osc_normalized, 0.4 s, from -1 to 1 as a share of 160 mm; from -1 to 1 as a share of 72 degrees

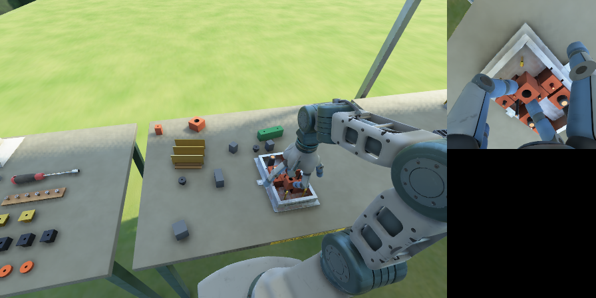R 377 -173 85, 1 -4 -100, 100 -1 1, 24, tips 0 -21 157, 98 0 156, 0 22 157, -97 0 156. Base. Camera 19 147 653, 69 -14 -71, -20 -98 0

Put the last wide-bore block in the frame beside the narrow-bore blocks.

[0.001, 0.000, -0.059, 0.000, 0.000, 0.000, 0.89, 0.000, 0.000, 0.000, 0.000, 0.000, 0.000, 0.000, 0.000, 0.000, 0.000, 0.000, 0.000, 0.000, 0.000, 0.000]
